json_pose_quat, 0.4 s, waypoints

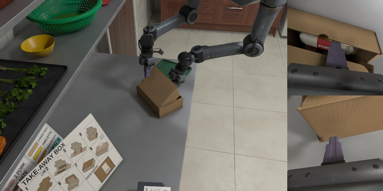R 500 -99 168, 11 14 -98, -14 98 12, 0. L 387 -3 90, 36 -7 -93, -14 98 -12, 0. Base. Camera 995 1079 1155, -27 -69 -67, -91 41 -5
{"right": {"position": [0.500, -0.099, 0.168], "rotation": [0.059, -0.069, 0.994, 0.065], "gripper": 0.000}, "left": {"position": [0.387, -0.003, 0.090], "rotation": [0.179, -0.080, 0.979, -0.049], "gripper": 0.000}, "base": [0.000, 0.000, 0.000]}

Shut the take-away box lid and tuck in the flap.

{"right": {"position": [0.490, -0.102, 0.149], "rotation": [0.059, -0.060, 0.994, 0.064]}, "left": {"position": [0.388, -0.003, 0.089], "rotation": [0.179, -0.080, 0.979, -0.048]}}
